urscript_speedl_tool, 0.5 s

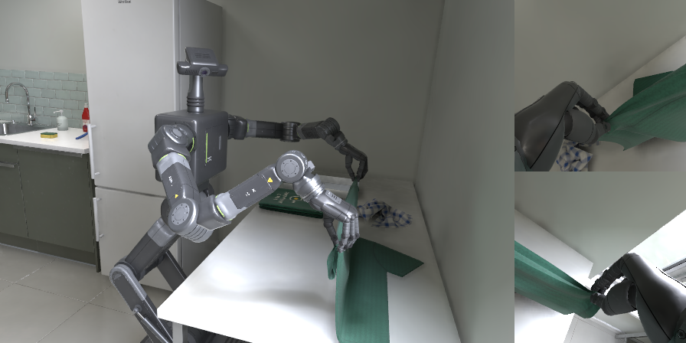R 218 391 810, 13 99 -4, 94 -14 -32, 0, tips 16 37 125, 22 52 126, 8 51 125, -13 47 121, -28 49 110. L 406 390 1394, 13 99 -5, -94 14 32, 1, tips 16 -36 125, 22 -52 126, 6 -52 126, -12 -47 122, -28 -49 109. Base. Camera 1450, 1 26 96, 100 -4 0

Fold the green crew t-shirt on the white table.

speedl(in_tool([0.001, -0.002, -0.001, 0.00, 0.00, 0.00]), a=5) # right
rq_move(255) # right
set_thumb([0.000, 0.000, 0.000]) # right
set_index([0.000, 0.000, 0.000]) # right
set_middle([0.000, 0.000, 0.000]) # right
set_ring([0.000, 0.000, 0.000]) # right
set_little([0.000, 0.000, 0.000]) # right
speedl(in_tool([0.000, 0.001, -0.001, 0.00, 0.00, 0.00]), a=5) # left
rq_move(255) # left
set_thumb([0.000, 0.000, 0.000]) # left
set_index([0.000, 0.000, 0.000]) # left
set_middle([0.000, 0.000, 0.000]) # left
set_ring([0.000, 0.000, 0.000]) # left
set_little([0.000, 0.000, 0.000]) # left
set_base([0.000, 0.000, 0.000])
